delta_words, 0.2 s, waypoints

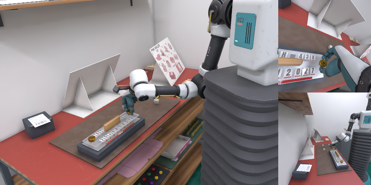R -87 547 1033, 1 100 0, -46 1 89, 27, tips 15 26 124, 24 68 125, 6 68 124, -9 42 56, -22 41 51. Base. Camera 637, -3 40 92, 100 7 0

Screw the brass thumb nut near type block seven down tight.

R right 1 away 2 ccw 51 close 1t500501500i500499500m500500500r500500500l500500500 B500500500
